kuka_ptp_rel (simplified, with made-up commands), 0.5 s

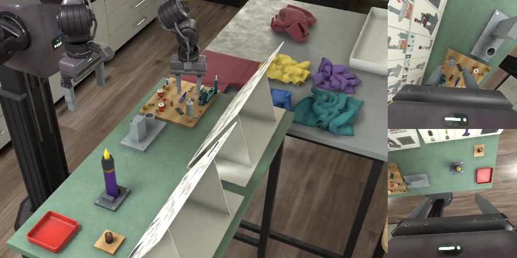R joints 164 36 -146 100 -85 51 128, 442 -289 328, 0 0 -100, 0 -100 0, 110. L joints 124 12 -129 85 -63 36 90, 542 85 138, -1 1 -100, -94 -35 0, 51. Torso joints 750. Base. Camera 1134 -1083 1047, -34 69 -63, 90 44 0

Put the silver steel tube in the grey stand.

R: PTP_REL {A1 -0.03, A2 -0.12, A3 -0.02, A4 -0.16, A5 -0.05, A6 0.09, A7 -0.11}
L: PTP_REL {A1 -2.76, A2 0.79, A3 0.52, A4 -0.35, A5 0.48, A6 -2.48, A7 -0.35}
L: GRIP(35.9)
